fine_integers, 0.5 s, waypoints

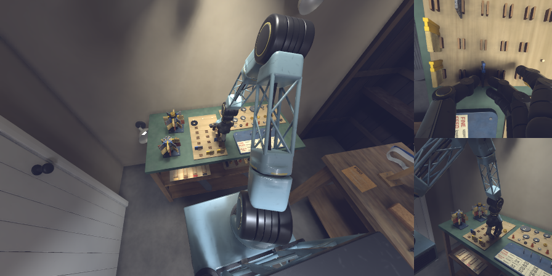R 639 -84 59, 9 12 -99, 99 -10 8, 16, tips 0 -19 176, 30 79 178, 0 21 178, -30 19 178. Camera 13 183 903, 60 -16 -79, -26 -96 0
63863,-8431,5885,-23000,-20872,-2251,1622,0,-1883,17605,3034,7864,17796,0,2069,17771,-3034,1874,17819

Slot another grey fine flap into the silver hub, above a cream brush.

63831,-8446,5187,-23080,-20940,-2270,1607,0,-1874,17612,3034,7816,17791,0,2138,17763,-3034,1903,17824
